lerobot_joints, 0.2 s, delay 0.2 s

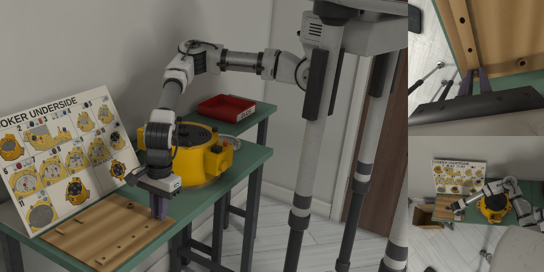R joints -29 93 -108 104 -92 71 27, 333 480 788, 0 0 -100, 96 27 0, 15. Torso joints 641. Base. Camera -462 1044 1447, 68 -61 -41, -65 -76 4
{"j1.pos": -29.0, "j2.pos": 92.5, "j3.pos": -108.3, "j4.pos": 103.8, "j5.pos": -92.1, "j6.pos": 71.5, "j7.pos": 27.0, "grip.pos": 13, "t1.pos": 641.1, "forward.pos": 0.0, "left.pos": 0.0, "turn_left.pos": 0.0}

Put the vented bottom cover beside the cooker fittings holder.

{"j1.pos": -28.8, "j2.pos": 93.0, "j3.pos": -107.9, "j4.pos": 104.1, "j5.pos": -91.7, "j6.pos": 71.8, "j7.pos": 26.9, "grip.pos": 22, "t1.pos": 641.2, "forward.pos": -0.1, "left.pos": -0.2, "turn_left.pos": 0.0}
